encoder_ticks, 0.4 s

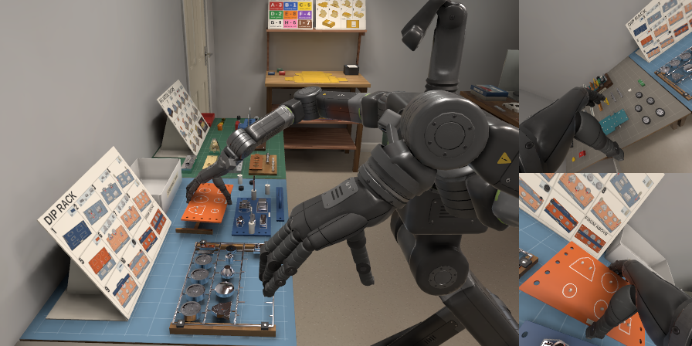R joints 82 51 -97 96 48 -55 63, 563 -256 70, 1 0 -100, 100 -4 1, 96, tips 16 -18 120, 21 113 120, 4 111 123, -12 112 119, -28 104 103. L joints 64 113 -34 116 106 -74 12, 305 473 370, 0 0 -100, -100 0 0, 96, tips 15 12 123, 21 -106 124, 4 -106 125, -13 -107 122, -28 -104 102. Torso joints 301. Base. Camera 365 869 687, 3 -91 -42, -100 -3 0
2982,2628,947,3137,2597,1427,2769,96,16,-18,120,21,113,120,4,111,123,-12,112,119,-28,104,103,2777,3337,1656,3365,3257,1201,2184,96,15,12,123,21,-106,124,4,-106,125,-13,-107,122,-28,-104,102,301,0,0,2048

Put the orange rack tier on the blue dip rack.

3032,2758,948,3330,2614,1366,2777,96,14,0,124,21,98,125,4,103,124,-12,106,121,-27,104,103,2776,3337,1657,3365,3257,1200,2184,96,15,12,123,21,-106,124,4,-106,125,-13,-107,122,-28,-104,102,300,0,0,2048
